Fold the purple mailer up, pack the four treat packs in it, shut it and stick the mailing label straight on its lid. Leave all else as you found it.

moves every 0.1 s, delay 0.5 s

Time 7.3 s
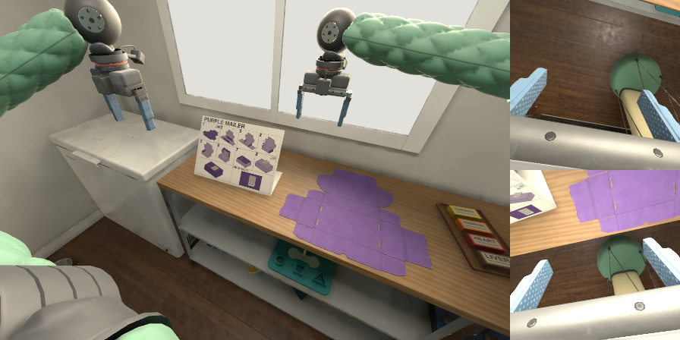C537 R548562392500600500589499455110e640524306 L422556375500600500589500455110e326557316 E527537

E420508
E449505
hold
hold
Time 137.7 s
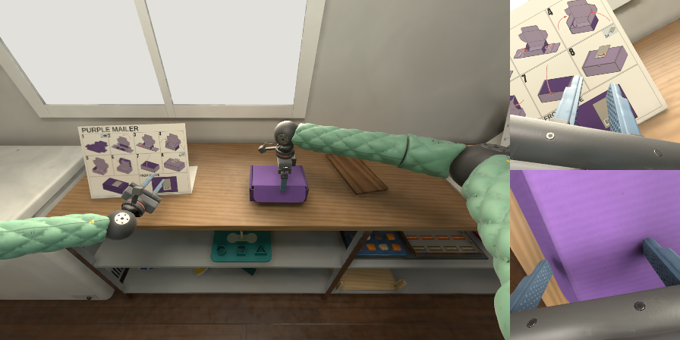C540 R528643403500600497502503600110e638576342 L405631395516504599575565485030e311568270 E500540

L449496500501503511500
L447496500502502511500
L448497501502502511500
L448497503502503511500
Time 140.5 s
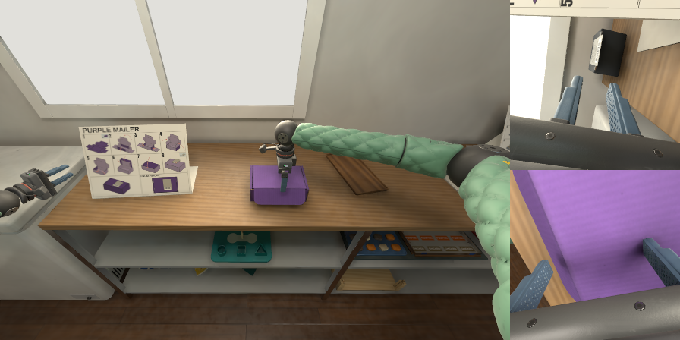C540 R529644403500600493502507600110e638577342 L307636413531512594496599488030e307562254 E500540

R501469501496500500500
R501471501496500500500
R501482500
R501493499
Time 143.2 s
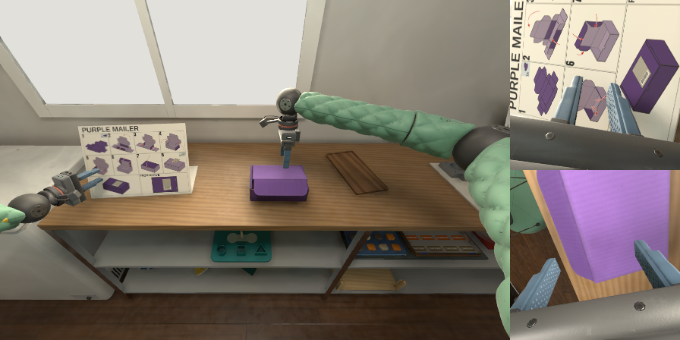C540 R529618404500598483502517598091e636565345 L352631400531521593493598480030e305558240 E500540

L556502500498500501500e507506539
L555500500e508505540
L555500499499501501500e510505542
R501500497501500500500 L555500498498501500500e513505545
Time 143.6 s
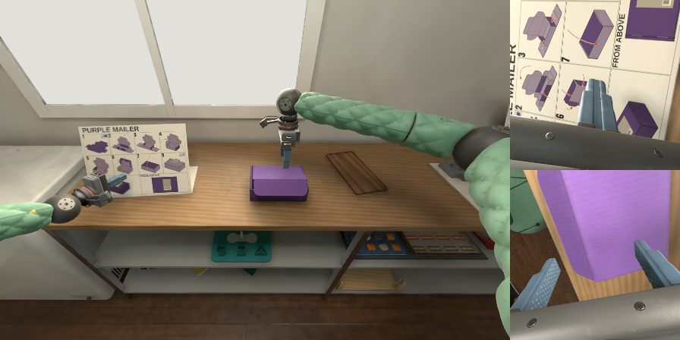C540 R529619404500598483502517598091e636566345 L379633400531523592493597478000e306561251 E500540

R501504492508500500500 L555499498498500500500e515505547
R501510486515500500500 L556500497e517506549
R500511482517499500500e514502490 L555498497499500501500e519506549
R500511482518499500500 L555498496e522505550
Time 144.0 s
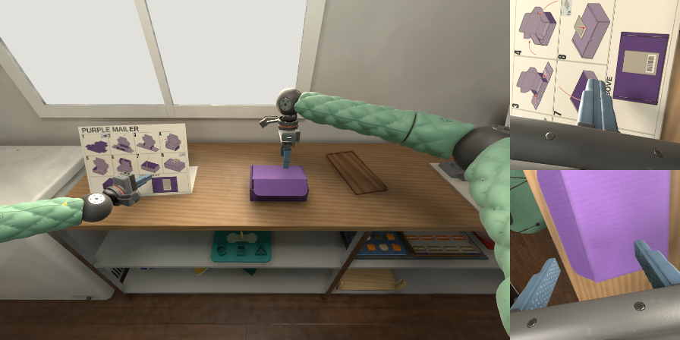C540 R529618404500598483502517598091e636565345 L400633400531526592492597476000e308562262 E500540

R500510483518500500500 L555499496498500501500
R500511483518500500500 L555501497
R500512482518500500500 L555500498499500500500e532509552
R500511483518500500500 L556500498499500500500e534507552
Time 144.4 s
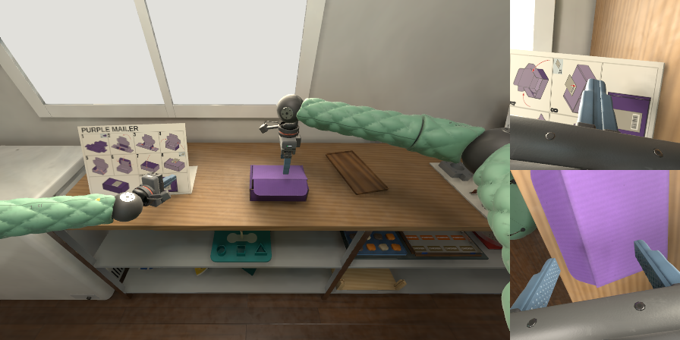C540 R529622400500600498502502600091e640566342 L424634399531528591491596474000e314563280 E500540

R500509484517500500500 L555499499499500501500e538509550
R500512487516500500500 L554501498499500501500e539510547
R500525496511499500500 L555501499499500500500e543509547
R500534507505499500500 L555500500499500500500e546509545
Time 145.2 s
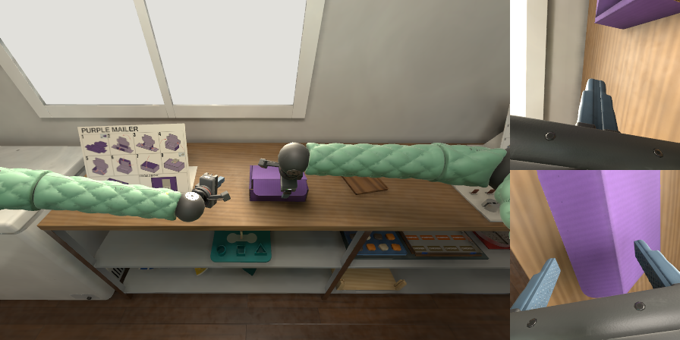C540 R527633387501588548501452588091e649571333 L471635398530532590489595470000e338569321 E500540

L499514497
R498496499 L498513498
R499491502 L499509500
R500485504 L499503500
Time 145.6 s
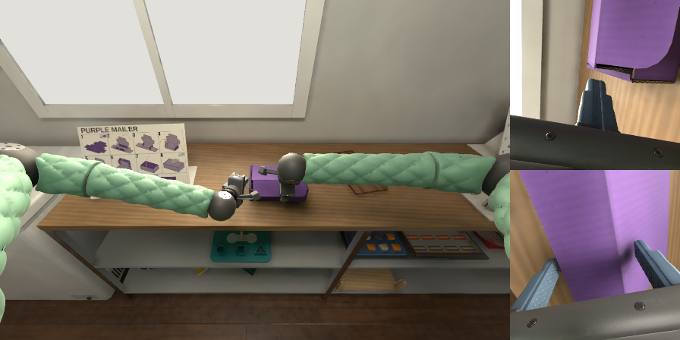C540 R527641391500587550501450587091e648576332 L494637398530535589488594467000e360574340 E500540

R500481504 L499501500500500500500
R500479504
R500479504
R500479504e497488504
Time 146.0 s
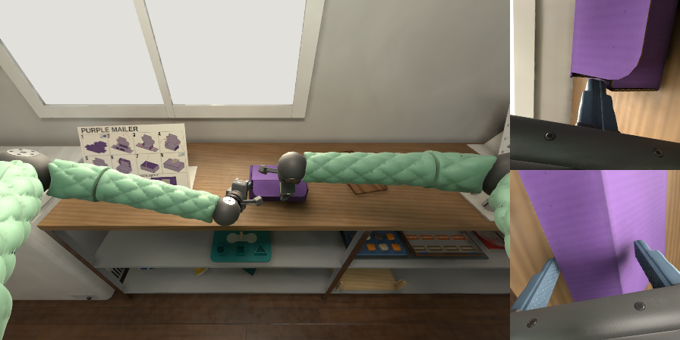C540 R528639392500587550500450587091e648575333 L495643398530534589489594468000e361579340 E500540

R500479505
R500480506
R500480508
R500482506
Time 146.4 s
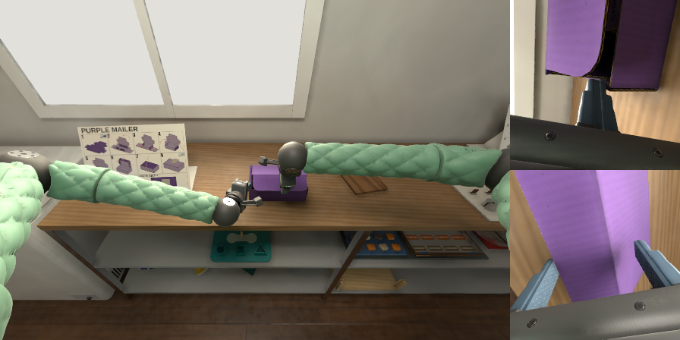C540 R528631394500587550500450587091e648572334 L495643398531534589489594468000e361579340 E500540

R499494493
R499504481499500500500
R499495483493500500500
R500480491487500500500
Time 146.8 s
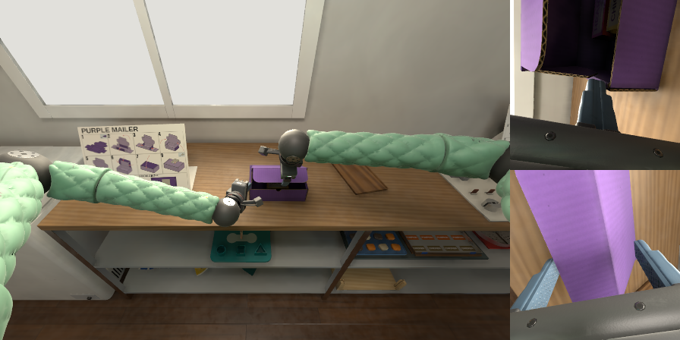C540 R528623397500587550500450587091e648566335 L495643398531534589489594468000e361579340 E500540

R499476498485500500500
R499481502484500500500
R499492509484500500500
R499501517484500501500e485500512
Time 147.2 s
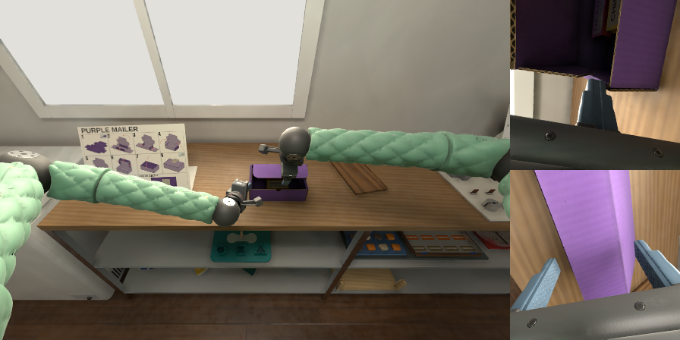C540 R527621392500589546501454589091e648566334 L495643398531534589489594468000e361579340 E500540

R500507520484500501500e481502514
R501506519485500500500
R500503511491500500500
hold
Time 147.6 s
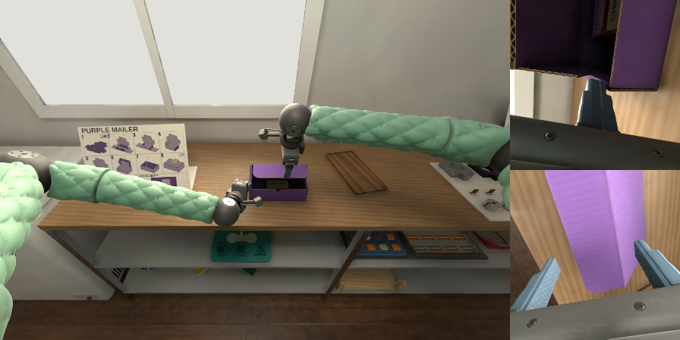C540 R528614394500597524501476597091e646561337 L495643398531534589489594468000e361579340 E500540

hold
hold
hold
hold
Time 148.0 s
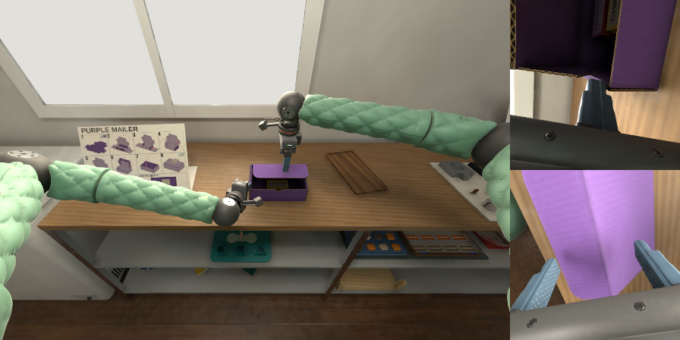C540 R528617401499600504501496600091e641561341 L495643397531534589489594468000e361579339 E500540

R499499500
R498499500
hold
hold
hold
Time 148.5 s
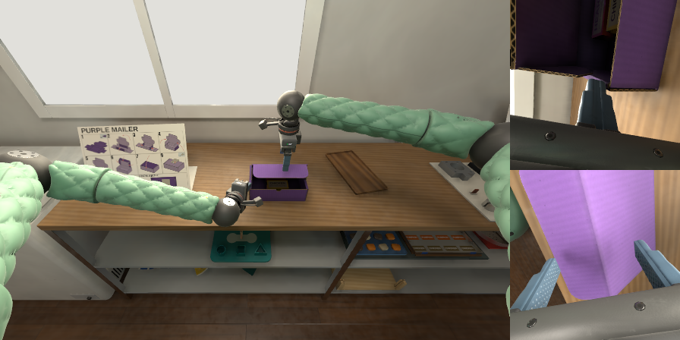C540 R528617401499600503501497600091e640562341 L495643398531534589489594468000e361579339 E500540

R500509498498501499500
R500520498496501499500
R500524501494500500500
R500521505492500500500
R500520509491500500500
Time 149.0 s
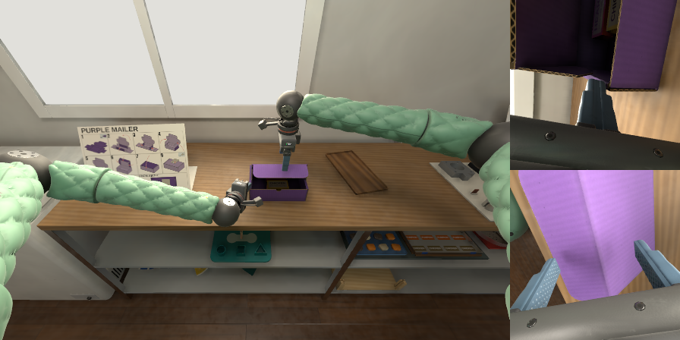C540 R527617402499600503501497600091e640562341 L495643397531534589489594468000e361579339 E500540

R500518511491500500500
R500515514491500500500
R500512516492500500500 L498500500
R500508510495500500500e485505509 L497497499e500495501
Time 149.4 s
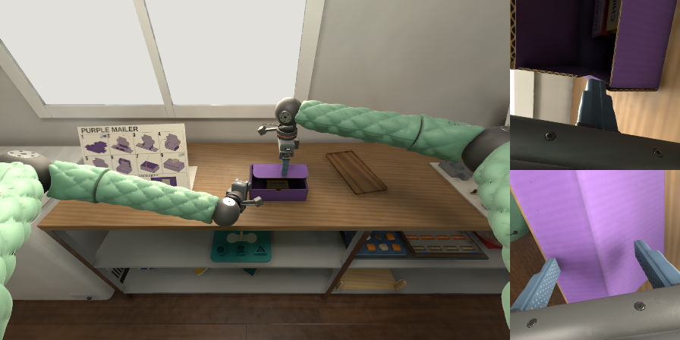C540 R527624402500600498501502600091e638566342 L495643398531534589489594468000e361579339 E500540

R500503502500501500500 L493494496e495492499
R500505497506501500500 L480488492e482489489
R500509494511500500500 L469486488e472488480
R500512493514500500500 L477490490
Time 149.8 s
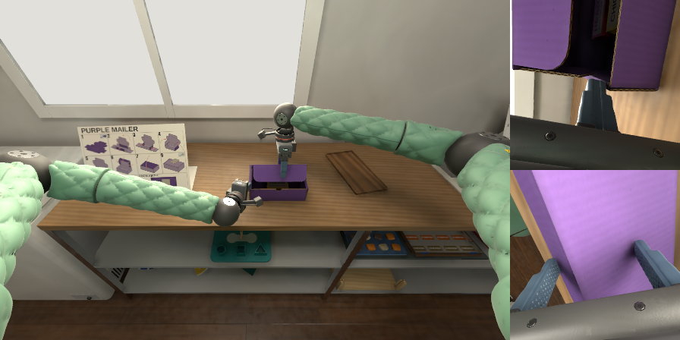C540 R528632407500599483501517599091e632571345 L495643398531534589489594468000e361579340 E500540

R500513493515500500500
R501513494516500500500
R502512495515500500500 L501499501
R501506496509500500500
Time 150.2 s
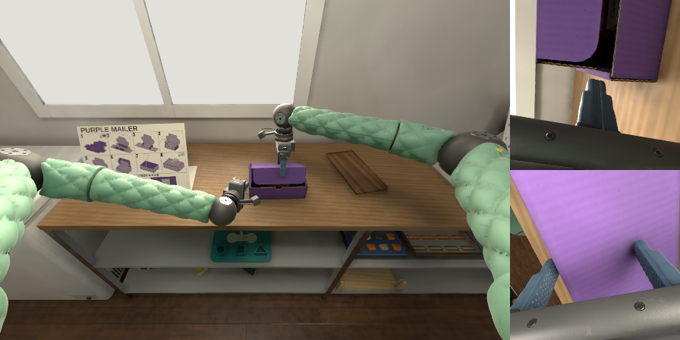C540 R527635409500598482502518598092e631571346 L491640396530534589489594468000e357576337 E500540

R500501497
hold
L500499499
hold
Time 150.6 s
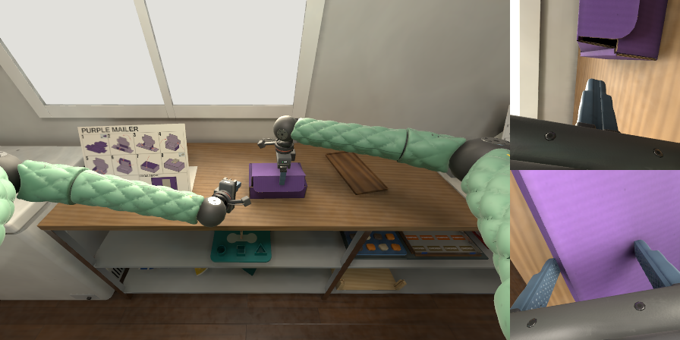C540 R528641407501600505502495600091e637573342 L485639394530534589489594468000e352574333 E500540

hold
L500499499
L499500499
hold
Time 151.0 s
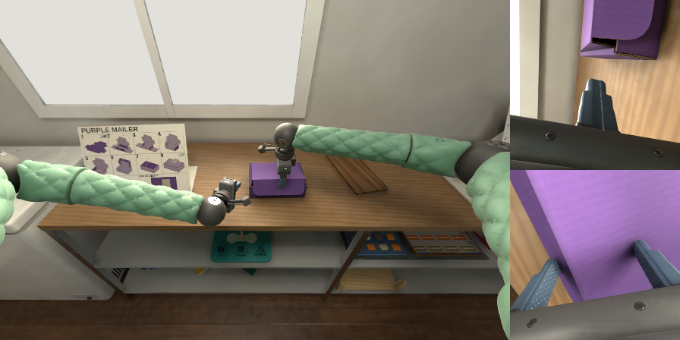C540 R528643406501599512502488599091e639574341 L485638394530534589489594468000e351574333 E500540

hold
hold
R500486496 L498498506492500502500
R500473493 L496498513485500505500
R501470489502500500500e504487500 L495497515482499506500e509461512
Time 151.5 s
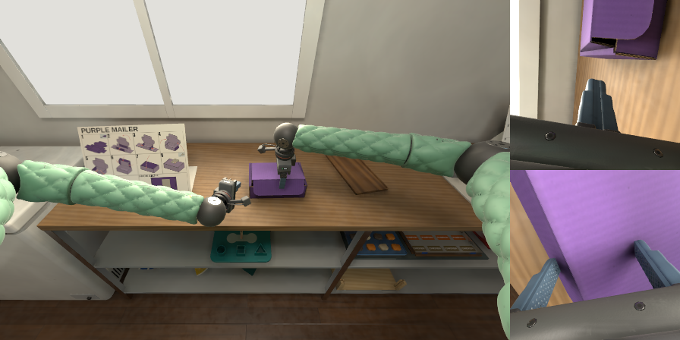C540 R528643406501599512502488599091e638574341 L485639394530534589489594468000e351574333 E500540

R502476487505499500519 L495498514481499506500e511461513
R503485487511499500500 L496496514481499506500e513463513
R503493488515499500500 L496497514481499506500
R503497487518498500500 L494497515481499506500
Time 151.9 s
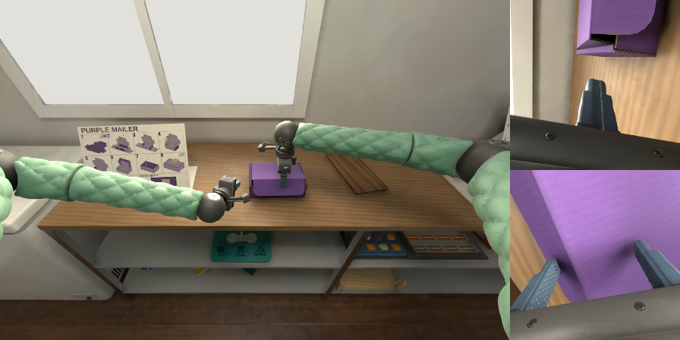C540 R528639405501599512502487599091e639573340 L484639396529542586487591460000e351572333 E500540

R503496486518498501500 L494496514481500506500
R503498484518498501500 L494497513481500506500
R503498486517498500500e510506490 L495496513481499506500
R502498491510499500500e504504495 L496497512481499506500
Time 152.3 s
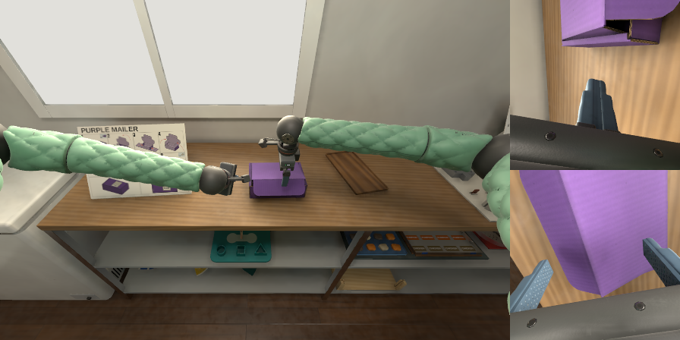C540 R528630400501597524501476597110e643567338 L482638403523566571480575437000e354555337 E500540

Re499502500 L496498513482498505500
L499500519483496500500
R499499499500500500500 L504500525484494496500
L506503527484492493500
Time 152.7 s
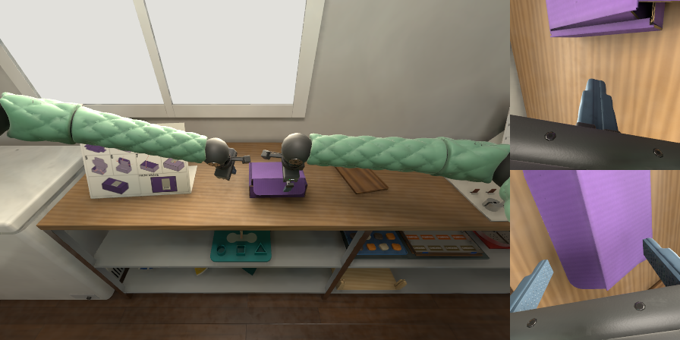C540 R530629394499585552498448585110e651570331 L478637411515587546474549417000e363537343 E500540

L509504528485491492500e521525515
L509504529486491491500e524527516
L511504529485491491500
L512505527486491492500
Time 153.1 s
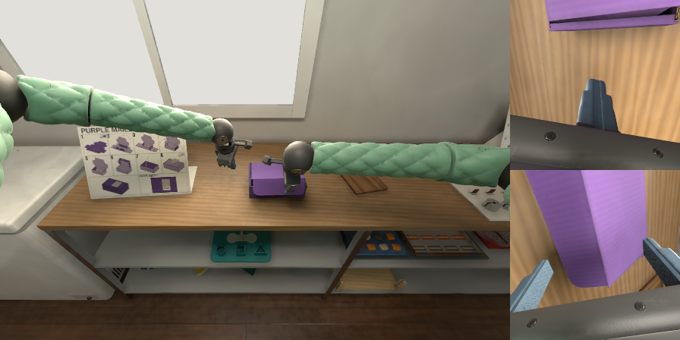C540 R530630393498584554498446584110e651570331 L478637418512596526477528407000e369534346 E500540

L514505525486491491500
L517505517488493488500
L522506510491495485500e520539508
L526507504493496483500e518539506
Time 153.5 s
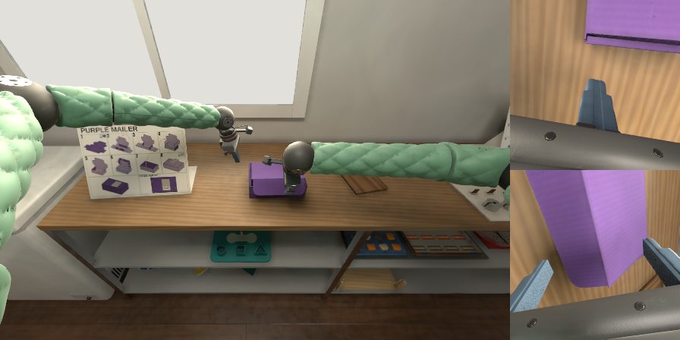C540 R530629393498584554498445584110e651570330 L483639433523597503493504400000e379544352 E500540

L529507500493497484500e520539505
L534511497495498487500e525536506
L537513494497499492500e529531507
L525508490499499496500e518519504
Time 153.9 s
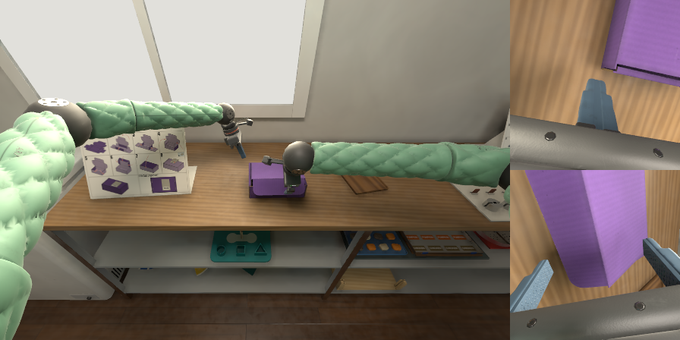C540 R530629392498584554498446584110e651570330 L491642441540591487503485401000e387558356 E500540

L509502487e505508501
hold
L498497496
hold
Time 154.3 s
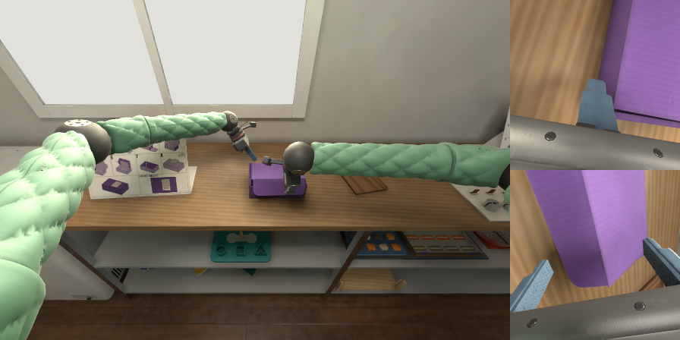C540 R530630392498584555498445584110e652570330 L504647441556581482502477403000e391568357 E500540

hold
hold
hold
L498498499
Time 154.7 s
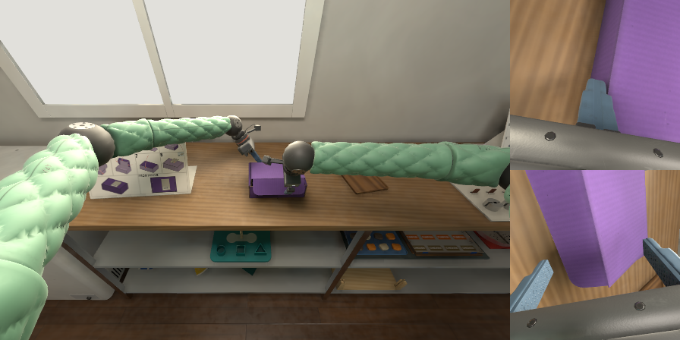C540 R530629392498584555498445584110e651569330 L508648438558579482503476403000e392570357 E500540

R498498498 L497498499
hold
hold
hold
R499514502501500500500
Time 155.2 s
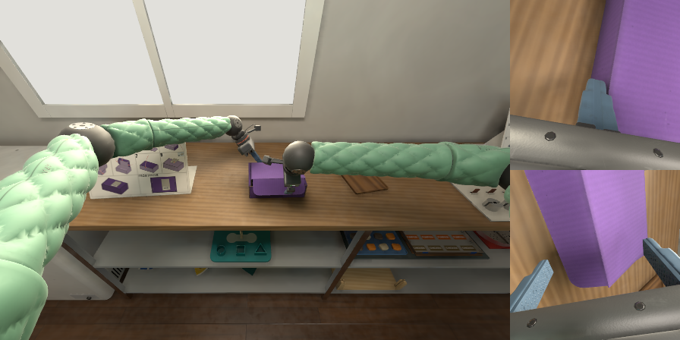C540 R530629393498584554498446584110e651570330 L508648438558579482503476403000e392570357 E500540

R498530505502500500500
R498537507503500500500
R498533508e492517503
R498514509
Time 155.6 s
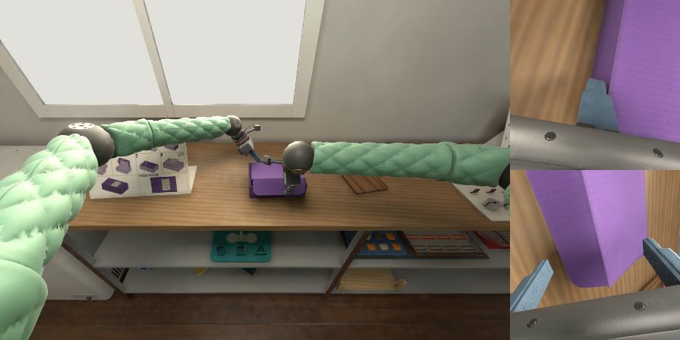C540 R530629392498584554498445584110e651570330 L508648438558579482503476403000e392570357 E500540

R498495511501500499500
R498485508
R499482505
R500481502
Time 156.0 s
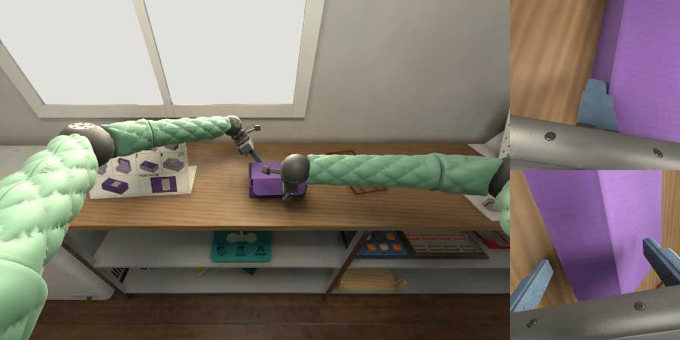C540 R529642395498582557498443582110e650576330 L508648438558579482503476403000e392571357 E500540

R500480500
R499478501
R499479502
R498480502
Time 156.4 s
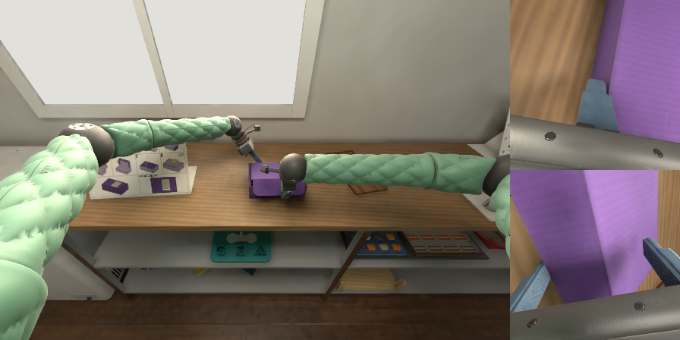C540 R529641399499582558498442582110e648576331 L508649438558579482503476403000e392571357 E500540

R498480503e498491504
R499480504e498490504
R499480505e497493504
R499480506e497493504
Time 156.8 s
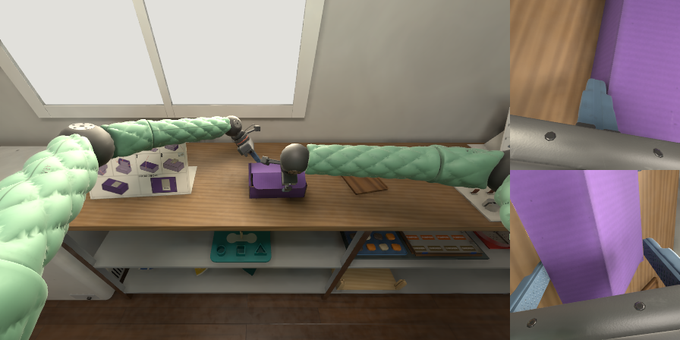C540 R529632401499582557498443582110e649572332 L508649438558579482503476403000e392571357 E500540

R498483504
R499496493
R500506483499500500500
R500496483492500500500
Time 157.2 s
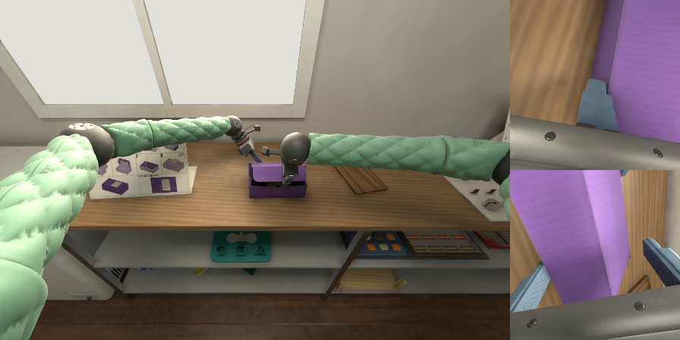C540 R529624403499582557498443582110e649567333 L508648438558579482503476403000e392571357 E500540

R499480490485500500500
R498475496482500499500
R498479499481500499481
R498492506481500500500e485492513
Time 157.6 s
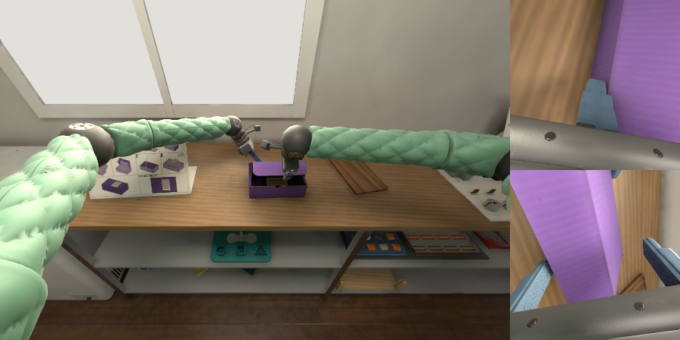C540 R529621401499582557498443582110e649565333 L508649438558579482503476403000e392571357 E500540

R499505512481500500500e481499515
R499511515481500499500e479508516
R499510515483500499500e476510517
R498507509490500500500
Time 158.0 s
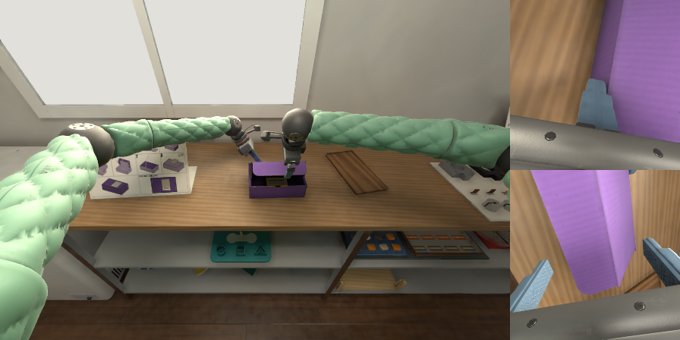C540 R529615398499593538497462593110e648561334 L508649438558579482503476403000e392571357 E500540

R499501502497500500500
hold
hold
R500509499498500499500
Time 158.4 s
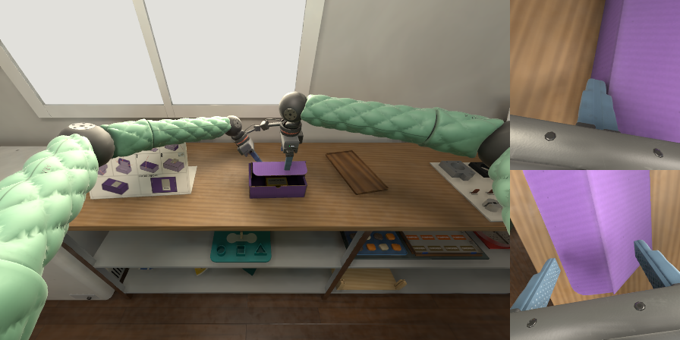C540 R529617404500600510497490599091e642559339 L508649438558579482503476403000e392571357 E500540

R500519501495500499500
R499522504493500500500
R499520506493500500500
R499519508493500499500
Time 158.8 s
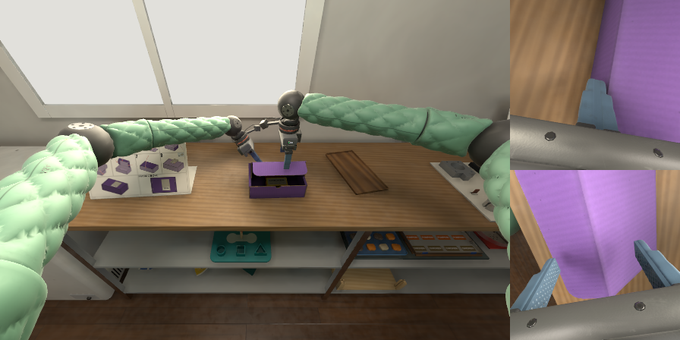C540 R529618405500600504497496600091e639561341 L508649437558579482503476403000e392570357 E500540

R499517511492500499500
R499514514492500500500
R499510515493500500500e477507513
R499505509496500500500
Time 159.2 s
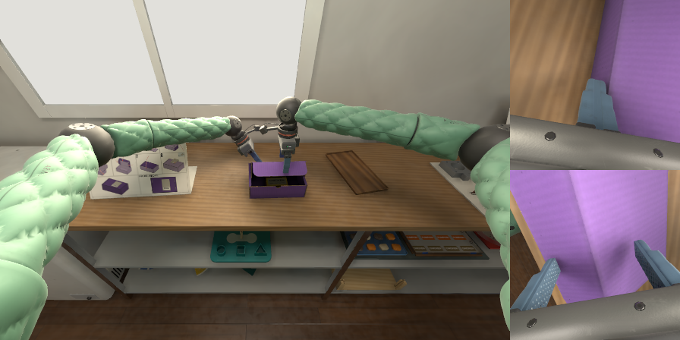C540 R529627407500600494497506600091e636565343 L508649438558579482503476403000e392571357 E500540

R499501503
hold
hold
R499504500506499500500
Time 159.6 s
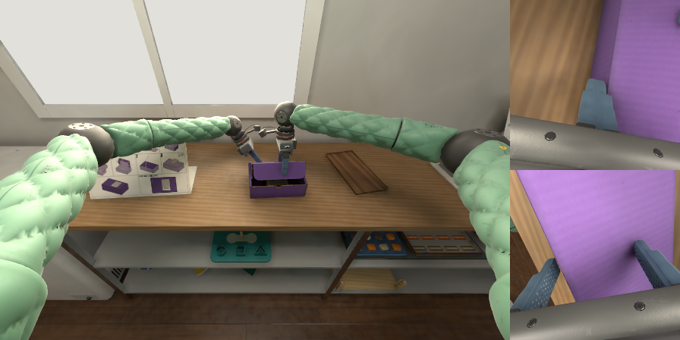C540 R529634413501598481497519598091e629569347 L508649438558580482503477403000e392570357 E500540

R499508499511497501500
R499510497514498501500
R500511496516500501500
R500511495516500501500
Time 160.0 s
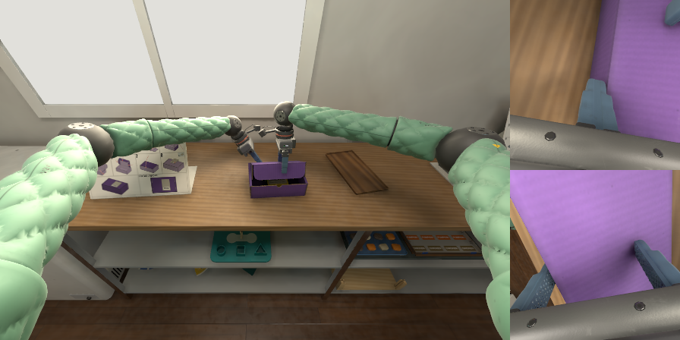C540 R529634414501598480496520598091e628569347 L508649438558580482503477403000e392570357 E500540

R500511494515500501500
R499506496510500501500
hold
R499499499
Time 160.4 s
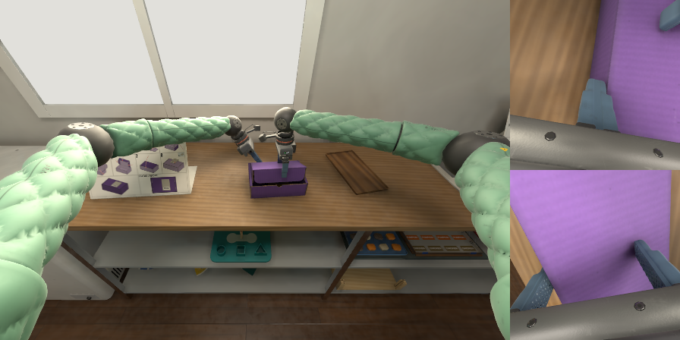C540 R529638413501600495494505600091e632570345 L508648438558580482503477403000e392570357 E500540

hold
hold
R500499497497501500519
R500500494494501500500
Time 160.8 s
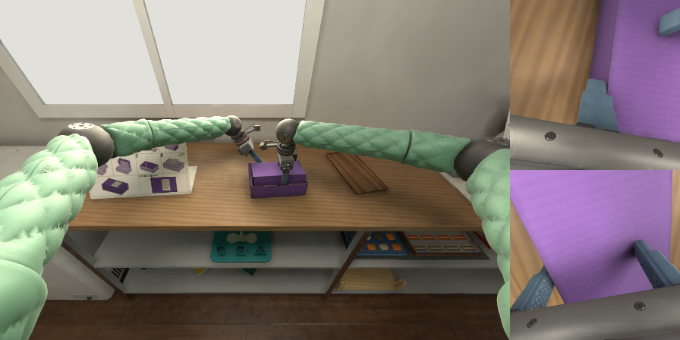C540 R529642412499599512493488599091e637572341 L507648438558580482503476403000e392570357 E500540

R500501492493500499500
R500502491492500499500e491501506
R499502493492500500500
R499503496493500500500 L497496500
